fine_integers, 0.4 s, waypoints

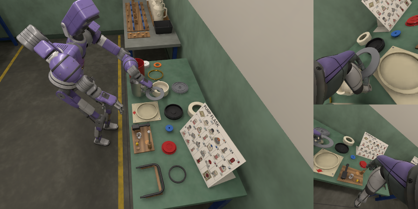R 407 -415 317, 0 0 -100, 100 0 0, 96, tips 15 -12 123, 21 106 124, 4 106 125, -13 107 122. L 552 -56 111, -1 -1 -100, -100 0 1, 13, tips 17 -27 107, 17 -65 109, 6 -45 63, -10 -43 56. Base. Camera 745 -1067 1122, -8 66 -75, 99 12 0
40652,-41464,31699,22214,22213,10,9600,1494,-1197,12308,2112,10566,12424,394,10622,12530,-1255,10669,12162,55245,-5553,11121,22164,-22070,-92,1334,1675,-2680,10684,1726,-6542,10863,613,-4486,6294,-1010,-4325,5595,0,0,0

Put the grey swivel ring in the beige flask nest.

40666,-41467,31686,22212,22211,-4,9600,1493,-1193,12310,2112,10562,12425,394,10619,12531,-1256,10666,12164,50984,-13606,8447,22336,-21852,-86,0,1662,-3674,10274,1933,-5241,10235,615,-4495,6296,-1009,-4334,5597,-71,-12,-3
